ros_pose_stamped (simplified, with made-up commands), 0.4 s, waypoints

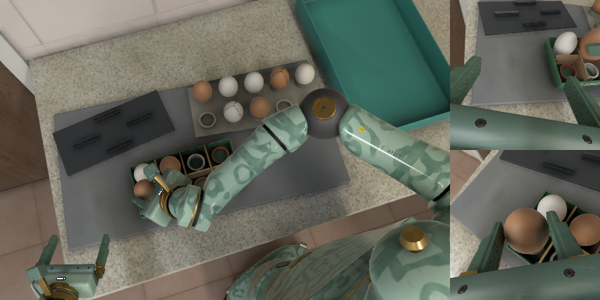R 471 191 151, 64 31 -70, 44 -90 0, 51. L 448 364 172, 69 -48 -54, -57 -82 0, 100. Base. Camera 188 166 1044, 27 -19 -94, -58 -81 0
right_pose: {position: {x: 0.4705, y: 0.1913, z: 0.1513}, orientation: {x: -0.899, y: -0.208, z: -0.377, w: 0.085}}
right_gripper: {position: 0.0509}
left_pose: {position: {x: 0.4483, y: 0.3645, z: 0.1719}, orientation: {x: 0.836, y: -0.262, z: 0.459, w: 0.145}}
left_gripper: {position: 0.1003}
base: {forward: 0.0000, left: 0.0000, turn_left: 0.000}

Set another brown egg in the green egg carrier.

right_pose: {position: {x: 0.4710, y: 0.1954, z: 0.1486}, orientation: {x: -0.898, y: -0.210, z: -0.377, w: 0.089}}
right_gripper: {position: 0.0489}
left_pose: {position: {x: 0.4483, y: 0.3639, z: 0.1721}, orientation: {x: 0.836, y: -0.263, z: 0.460, w: 0.145}}
base: {forward: 0.0001, left: -0.0002, turn_left: 0.000}
